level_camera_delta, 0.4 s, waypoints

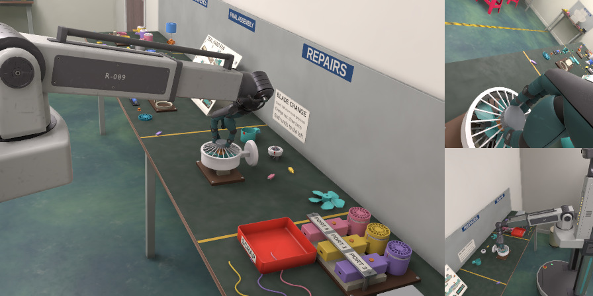R 40 599 1271, 1 100 0, -73 1 68, 31, tips 15 23 122, 24 68 124, 6 69 123, -8 28 67, -16 31 57. Base. Camera 712, 3 44 90, 100 -7 0

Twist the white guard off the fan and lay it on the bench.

R501499500500484501485t502522493i498484497m500491497r500500496l500500500 B500500500
